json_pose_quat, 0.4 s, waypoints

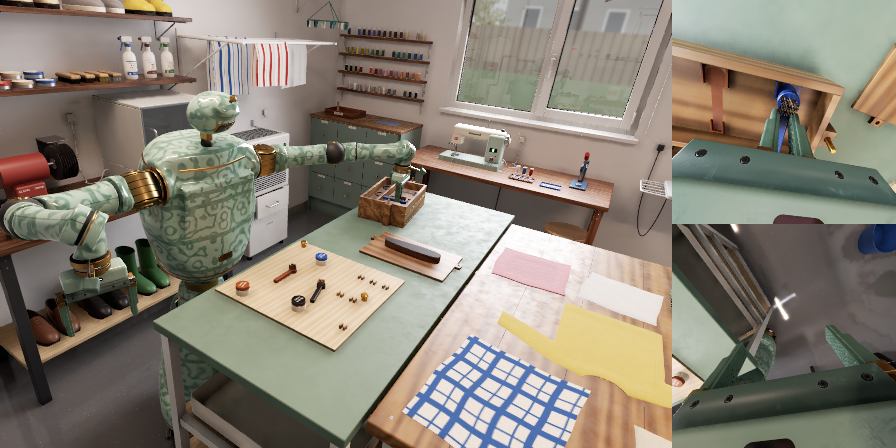R 432 -527 174, 1 0 -100, -21 -98 0, 110. L 416 711 103, 0 0 -100, 21 -98 0, 13. Base. Camera 1227 -817 757, -54 73 -42, 78 62 7
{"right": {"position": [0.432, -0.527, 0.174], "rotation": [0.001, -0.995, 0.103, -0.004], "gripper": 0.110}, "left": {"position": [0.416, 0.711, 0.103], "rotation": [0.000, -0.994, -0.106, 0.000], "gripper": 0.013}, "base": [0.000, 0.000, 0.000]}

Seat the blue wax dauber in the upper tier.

{"left": {"position": [0.416, 0.711, 0.084], "rotation": [0.000, -0.994, -0.107, -0.001], "gripper": 0.007}}
